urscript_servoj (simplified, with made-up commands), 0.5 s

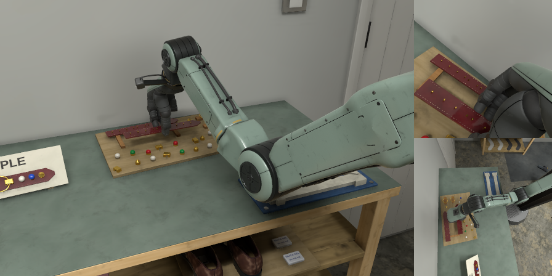R joints 7 41 78 -6 -82 8, 810 -87 911, 0 0 -100, 96 -28 0, 30, tips 19 31 149, 31 79 150, 8 80 150, -13 49 73. Torso joints 577. Base. Camera -10 431 1393, 68 -56 -48, -64 -77 -1
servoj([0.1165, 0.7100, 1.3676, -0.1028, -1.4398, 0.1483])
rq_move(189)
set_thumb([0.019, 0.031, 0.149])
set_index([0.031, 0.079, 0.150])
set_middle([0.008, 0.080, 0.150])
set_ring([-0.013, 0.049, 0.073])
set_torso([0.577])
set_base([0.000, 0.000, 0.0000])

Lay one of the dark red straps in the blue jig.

servoj([0.2469, 0.5003, 1.7744, -0.0353, -1.6430, 0.0444])
rq_move(223)
set_thumb([0.019, 0.035, 0.148])
set_index([0.030, 0.077, 0.149])
set_middle([0.008, 0.077, 0.149])
set_ring([-0.013, 0.050, 0.074])
set_base([0.000, 0.000, 0.0005])
